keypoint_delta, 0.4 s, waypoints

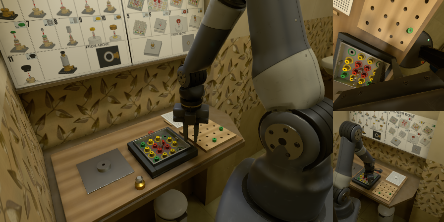R 65 412 574, 0 100 -1, 98 0 -20, 21. Base. Camera 492, -2 47 88, 100 5 0

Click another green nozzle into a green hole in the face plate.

R576503539502501500502501500 B500500500
